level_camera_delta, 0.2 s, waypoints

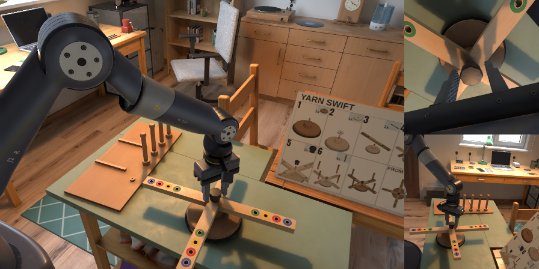R 49 578 548, 0 100 -1, -87 0 -49, 46. Base. Camera 682, 1 57 82, 100 -2 0

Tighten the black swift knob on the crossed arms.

R500500500500449500501
